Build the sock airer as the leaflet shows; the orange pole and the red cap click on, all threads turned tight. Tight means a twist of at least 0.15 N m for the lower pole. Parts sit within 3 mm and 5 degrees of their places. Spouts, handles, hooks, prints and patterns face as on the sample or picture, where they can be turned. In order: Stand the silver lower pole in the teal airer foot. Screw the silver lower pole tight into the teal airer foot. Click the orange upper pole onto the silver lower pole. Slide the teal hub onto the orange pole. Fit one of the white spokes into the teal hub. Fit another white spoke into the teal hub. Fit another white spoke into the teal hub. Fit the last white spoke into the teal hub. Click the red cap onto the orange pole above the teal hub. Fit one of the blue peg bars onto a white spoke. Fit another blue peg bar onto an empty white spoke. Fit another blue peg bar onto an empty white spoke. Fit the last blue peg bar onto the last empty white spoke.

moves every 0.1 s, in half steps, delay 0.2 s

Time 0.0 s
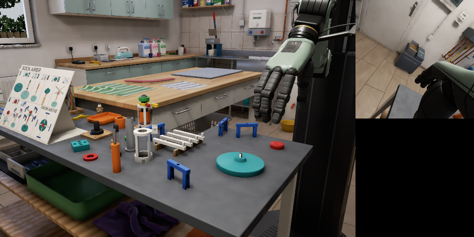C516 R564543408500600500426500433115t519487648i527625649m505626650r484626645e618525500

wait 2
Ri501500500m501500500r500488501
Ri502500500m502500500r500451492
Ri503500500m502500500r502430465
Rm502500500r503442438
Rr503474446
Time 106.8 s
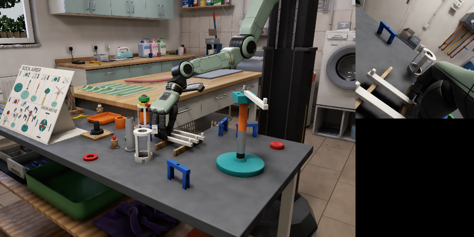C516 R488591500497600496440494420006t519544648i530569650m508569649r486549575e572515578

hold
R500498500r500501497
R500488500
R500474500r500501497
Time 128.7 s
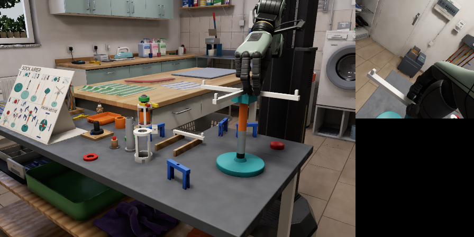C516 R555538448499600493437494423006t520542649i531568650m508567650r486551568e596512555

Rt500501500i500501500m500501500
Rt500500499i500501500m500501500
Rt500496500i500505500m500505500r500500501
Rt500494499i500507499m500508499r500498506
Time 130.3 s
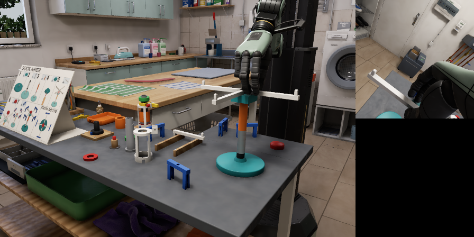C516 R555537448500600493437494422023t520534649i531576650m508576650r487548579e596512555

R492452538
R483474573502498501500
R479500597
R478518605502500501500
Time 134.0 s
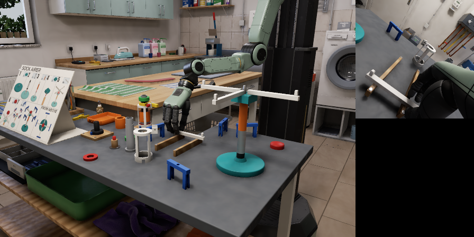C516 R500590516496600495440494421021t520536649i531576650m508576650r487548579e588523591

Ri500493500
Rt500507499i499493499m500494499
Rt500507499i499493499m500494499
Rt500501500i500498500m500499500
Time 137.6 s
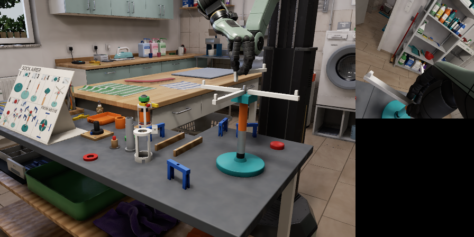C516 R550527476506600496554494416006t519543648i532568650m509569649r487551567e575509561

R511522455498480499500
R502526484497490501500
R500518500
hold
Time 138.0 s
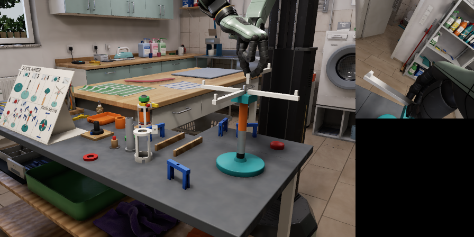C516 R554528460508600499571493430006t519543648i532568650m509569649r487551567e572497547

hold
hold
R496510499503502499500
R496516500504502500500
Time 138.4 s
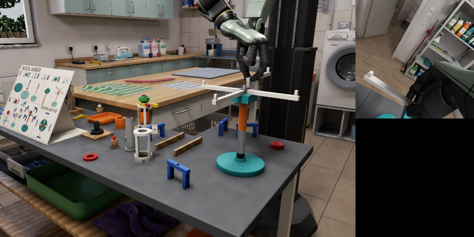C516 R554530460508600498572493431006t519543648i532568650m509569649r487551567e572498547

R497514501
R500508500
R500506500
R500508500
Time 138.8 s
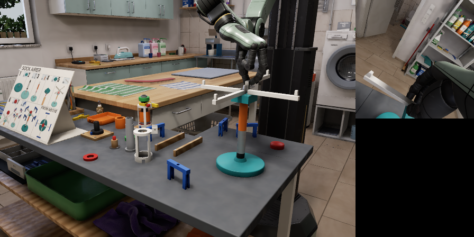C516 R554533460508600500571494430006t519543648i532568650m509569649r487551567e572497547

R500508500
R500508500
hold
hold
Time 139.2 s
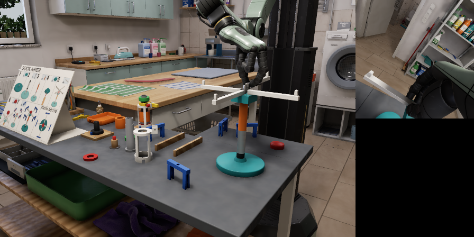C516 R554534460508600499571494430006t519543648i532568650m509569649r487551567e572498547

R500500500
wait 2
R500506500
R500512500
R500516500
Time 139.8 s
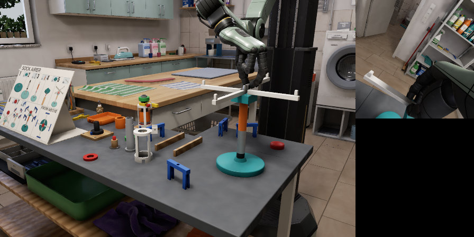C516 R554535460508600499571494430006t519543648i532568650m509569649r487551567e572498547

R500518500
R500516500
R500514500499500502500
R500516500
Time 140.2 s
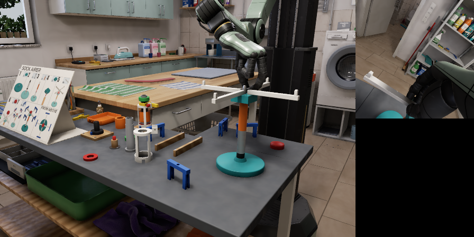C516 R554538460508600499571494430006t520543648i532568650m509569649r487551567e572498548

hold
hold
R498508499
R498502499501500498500
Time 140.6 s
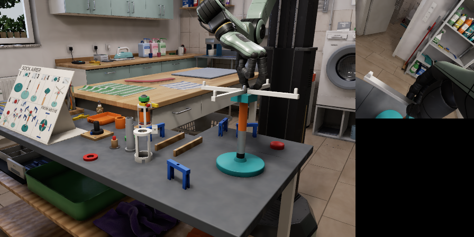C516 R554538460507600499571494430006t520543648i532568650m509569649r487551567e573499548

R497502501501494498500
R497502503501490498500
R497502503500488500500
R497502503500486500500
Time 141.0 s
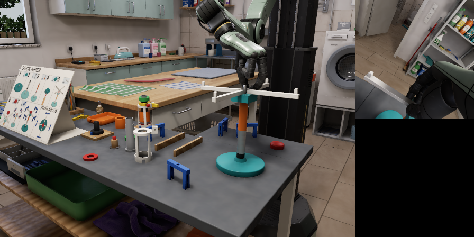C516 R554538461507600499573494432006t520543648i532568650m509569649r487551567e572499548

R497502501
Rt505524491i496487495m498489496r500501500
hold
hold
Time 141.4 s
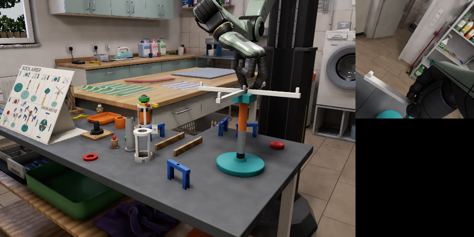C516 R553538461507600500578494437006t520543648i532568650m509569649r487551567e571496546

hold
Rt503517494i499490496m500492496
Rt501505499i500497499m500498499
Rt500499500i500501500m500501500
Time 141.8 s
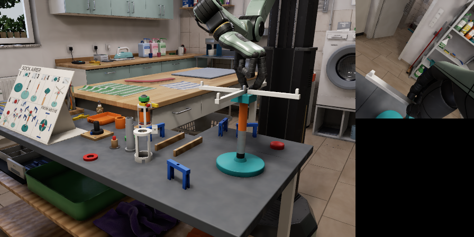C516 R554538461507600499578494437006t519543648i530568650m507569650r487552567e571496546

hold
Rt500499500i499501500
Rt500499500m500501500
Rt500496500i500503500m500503500
Rt500493500i500506499m500506500r500498504
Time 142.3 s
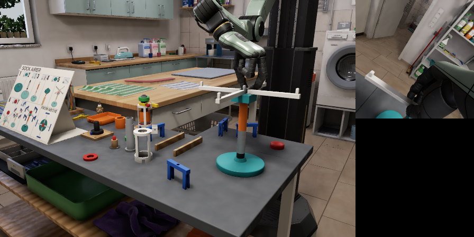C516 R553538461507600500578494437009t519542649i530570650m508570650r487552567e571496546

Rt500493500m500506500r500497507
Rt500494500i500503500m501506500r500497508
Rr500499507
Rt500499500i501500500m501501500r500500506
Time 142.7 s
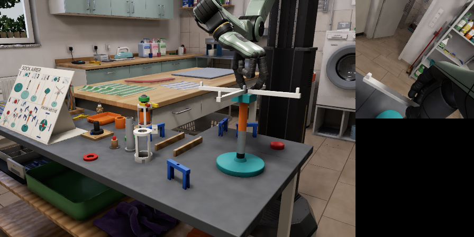C516 R553538461507600500578494437019t519537648i530575650m508575649r487549571e571496546

Rt501505499i500498499m500498499r500500503
Rt502515497i499494498m499493498r500501498
Rt502523493i499490497m499489496r500500496
Rt502519494
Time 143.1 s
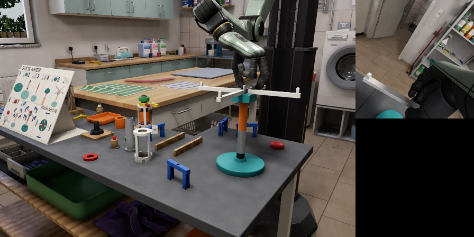C516 R553538461507600500578494437021t519536648i531576650m509578649r487548579e571496546

Rt501511496m500494498r500500497
Rt500505499i499496499m500497500r500500497
Rt500502500i499498500m500499500r500500497
R500490500t500498500i500500501m500501500r500501497
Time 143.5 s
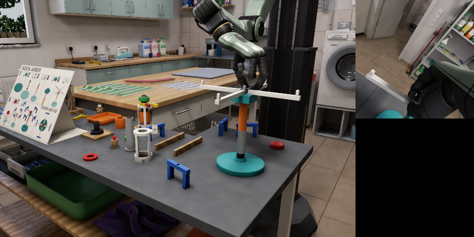C516 R553539461507600500578494437007t521546646i530572649m508572648r487548575e571496546

R500478500t500498500m500501500r500501497
R500460500t499500500r500500499
R503444503500502500500t500501500i500500499m500499500r500499502
R514438514500506500500t500494501i500505500m500504501r500499506
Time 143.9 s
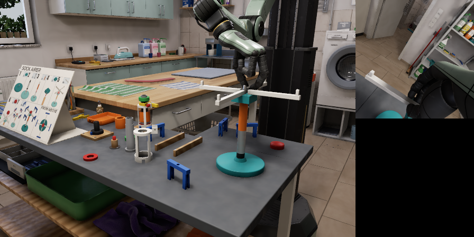C516 R553536461507600500578494437010t520543647i530573650m508573648r487549571e571496546

R533440527502508501500t500488501i500510500m500509501r500500507
R548456542501508503500t499485502i500513501m500512501
R563484554501510503500t499486501i500513501m500512501r500500503
R573510562502512501500t500487501i500512501m500511501r500500502
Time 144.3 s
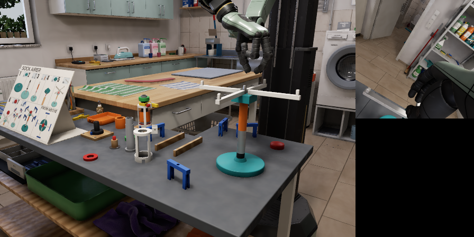C516 R557523464507600499575494434020t520538647i530577649m508577649r487548576e572498547

R576528565502512501500t500488500i500511500m500511500
R572542563502510501500t500490500i500509500m500509500
R567552559502510501500i500504500
R561564553502510501500
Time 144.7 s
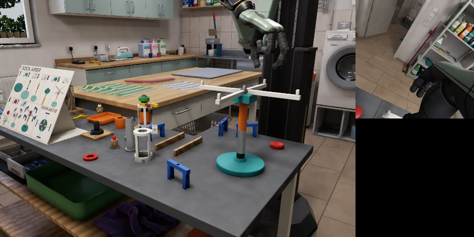C516 R572523476504600499569496428052t519521649i530593650m508592650r487549579e583511559

R553576546502510501500
R544584538502512501500
R534592528500512500500
R523598519500510500500
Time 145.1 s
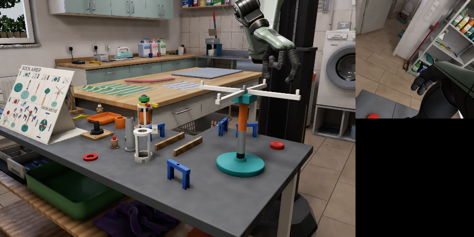C516 R585537488503600499563497422063t519515649i530597650m508598650r487549579e596522576

R513602511501510503500
R507602505501512503500
R502602501499512502500
R500600500499512502500
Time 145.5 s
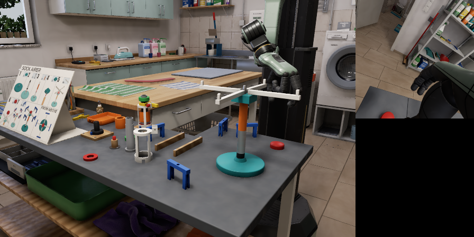C516 R591559493502600500556499417063t519515649i530597650m508598650r487549579e605526589

R499594502499510502500
R498578499499508502500
R500554500499506502500
R500530500
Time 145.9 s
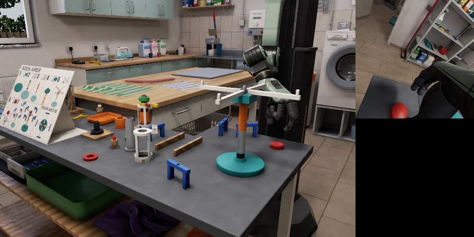C516 R591581493501600501549500413063t519515649i530597650m508598650r487549579e608527595

R500512500497502501500
hold
hold
hold
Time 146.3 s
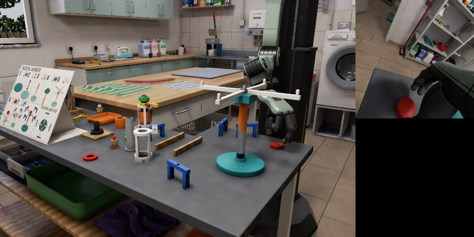C516 R591589493500600500546500411063t519515649i530597650m508598650r487549579e608527596

R499508497
R499518497
R500526500
R500530500
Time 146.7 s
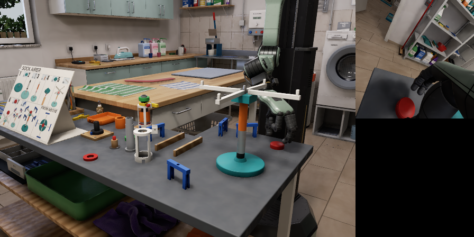C516 R591590493500600500546500411063t519515649i530597650m508598650r487549579e608527596

R500526500
R500518500
hold
R500502500
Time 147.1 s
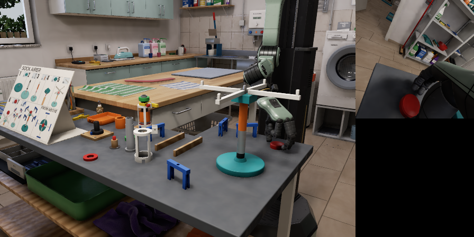C516 R591596493500600500546500411063t519515649i530597650m508598650r487549579e608527595

Rt500503500i500498500m500498500
Rt500507500i500495500m500495500
R500500500502500501500
Ri500495500m500495500
R500502500t500504500i500494500m500495500
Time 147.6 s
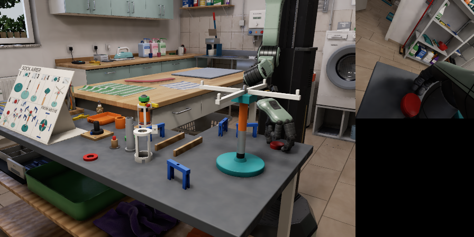C516 R591597493500600500546500411059t519517649i530595650m508596650r487549579e608527595

Ri500494500m500495500
Rt500503500i500494500m500495500
Rt500504500i500493500m500495500
Rt500499500i500493500m500499500
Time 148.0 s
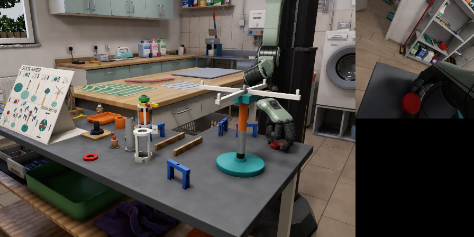C516 R591597493500600500546500411047t519523649i530590650m508589650r487549579e608527595

Rt501505499i500496499m500498499
Rt501512498i500495498m500496498r500500497
Rt502518497i499494498m500494498
Rt501516497i499493498r500500496
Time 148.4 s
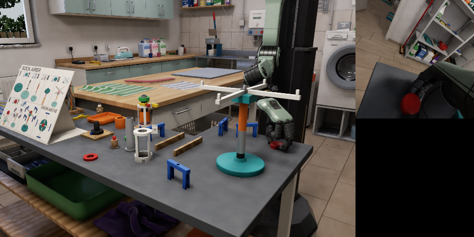C516 R591596493500600500546500411045t519522649i531586651m508586650r487549579e608527595

Rt501516497i499491498m500493498r500500497
Rt501515497r500500497
Rr500500497
Rr500501497
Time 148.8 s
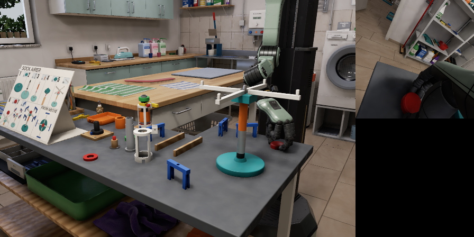C516 R591597493500600500546500411042t520525648i531586650m508586649r487549575e608527595

R500498500
R500488500r500501497
R500474500
R500452500500502500500r500501497
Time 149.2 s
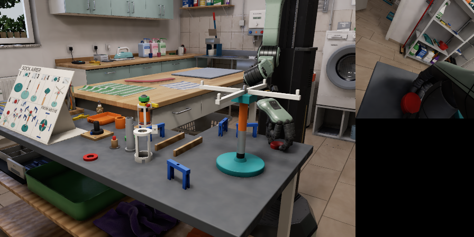C516 R591597493500600500546500411042t520525648i531586650m508586649r487550571e608527595

R499434497500504500500
R499416491500506500500
R497406484500508500500
R496404475500510500500
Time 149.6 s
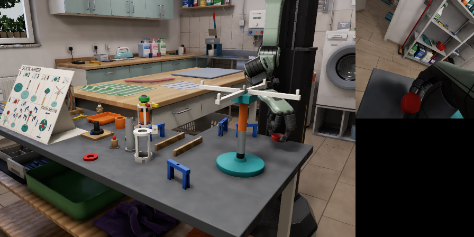C516 R591587493500600500544500410042t520525648i531586650m508586649r487551568e609527596

R496406466500510500500
R494412453500510500500
R490420441500510500500
R485432430502508501500
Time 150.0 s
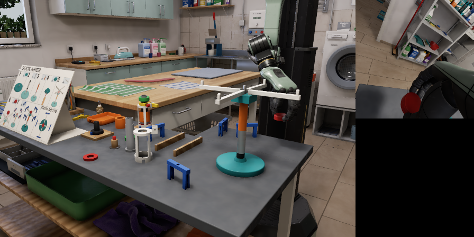C516 R590566488499600499538500407042t520525648i531586650m508586649r487551568e607526592

R485440422500508500500
R476442421500510500500
R465442427500510500500
R453440438498510499500
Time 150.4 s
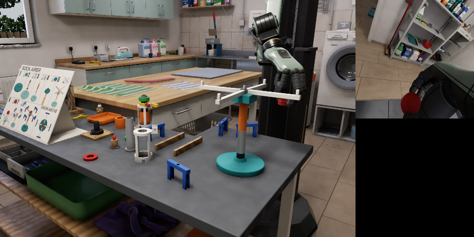C516 R587550473499600500531500405042t520525648i531586650m508586649r487551568e602522576

R440440450498510499500
R428442464499510502500
R419444476499508502500
R414450485497508501500
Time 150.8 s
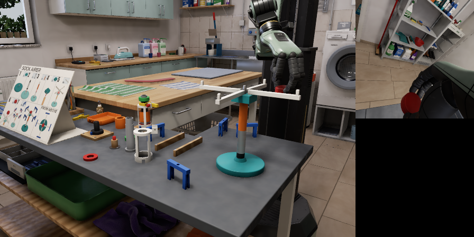C516 R577537459500600500524500403042t520525648i531586650m508586649r487551568e594514560

R413458493499510502500
R419478495500510500500
R429500495500508500500
R458518497
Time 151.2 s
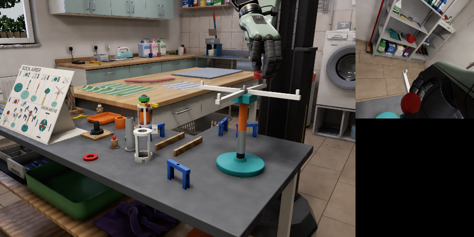C516 R558526455499600500517500401042t520525648i531586650m508586649r487551568e585507552

R487524500499502502500
R502518501
hold
hold
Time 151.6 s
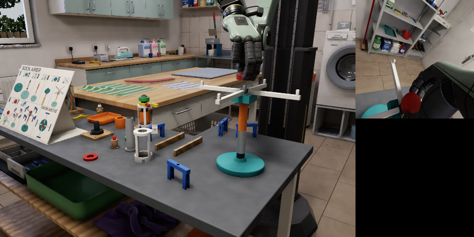C516 R548528454499600500513500401042t520525648i531586650m508586649r487551568e580505551

hold
R500508500t501518497i498490499m500491498r500501500
R500514500t502526493i498486497m499487496
R500512500t502528493i498485497
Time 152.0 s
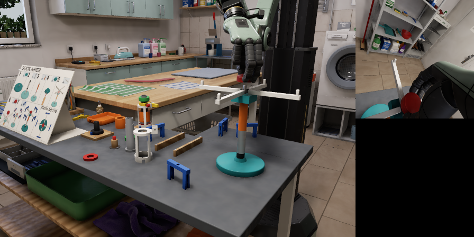C516 R548529454499600500513500401042t520525648i531586650m508586649r487551568e581505552

R500508500t502529493i498485497m500486496
R500508500
R500508500
R500508500
